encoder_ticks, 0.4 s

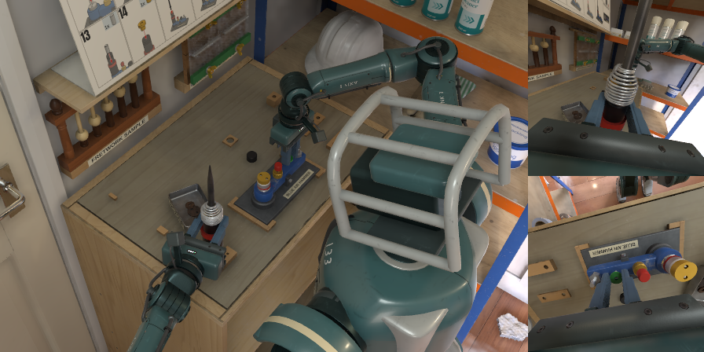R joints 108 59 -114 111 -84 79 -132, 425 -274 976, -1 1 -100, -2 100 1, 20. L joints 81 66 -100 132 44 6 31, 386 44 1088, 32 -94 -9, -95 -32 0, 35. Torso joints 418. Base. Camera -122 599 2101, 38 -53 -76, -79 -61 4
3277,2719,751,3308,1097,2948,548,20,2968,2803,915,3556,2545,2119,2398,35,418,0,0,2048

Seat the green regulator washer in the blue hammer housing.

3263,2720,746,3310,1082,2934,551,13,2967,2804,918,3557,2546,2119,2397,26,418,0,0,2048
